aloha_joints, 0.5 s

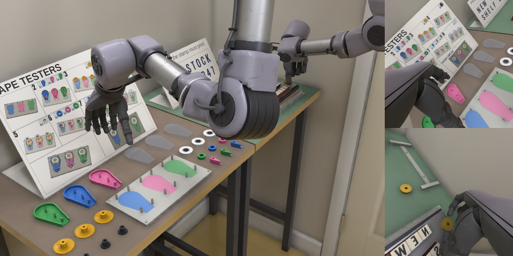R joints -12 7 83 -25 -60 74, 341 -396 45, -6 8 -100, 48 -87 -10, 18, tips 15 23 108, 23 70 110, 5 43 74, -11 40 65, -27 38 59. L joints -20 22 118 23 -70 -2, 338 334 167, -19 1 -98, -96 21 19, 96, tips 15 12 123, 26 -105 124, 5 -106 125, -16 -106 122, -40 -102 103. Torso joints 684. Base. Camera -419 839 708, 61 -60 -51, -71 -70 -2
[-0.345, 0.383, 2.057, 0.408, -1.227, -0.032, 1.00, 0.015, 0.012, 0.123, 0.026, -0.105, 0.124, 0.005, -0.106, 0.125, -0.016, -0.106, 0.122, -0.040, -0.102, 0.103, -0.213, 0.125, 1.456, -0.434, -1.041, 1.284, 0.19, 0.015, 0.023, 0.108, 0.023, 0.070, 0.110, 0.005, 0.043, 0.074, -0.011, 0.040, 0.065, -0.027, 0.038, 0.059, 0.684, 0.000, 0.000, 0.000]

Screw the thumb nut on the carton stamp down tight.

[-0.345, 0.381, 2.057, 0.406, -1.227, -0.033, 1.00, 0.015, 0.012, 0.123, 0.026, -0.105, 0.124, 0.005, -0.106, 0.125, -0.016, -0.106, 0.122, -0.040, -0.102, 0.103, -0.347, 0.329, 1.570, 0.256, -0.582, 0.125, 0.19, 0.015, 0.023, 0.108, 0.023, 0.070, 0.109, 0.005, 0.044, 0.073, -0.011, 0.040, 0.066, -0.027, 0.038, 0.060, 0.684, 0.000, 0.000, 0.000]
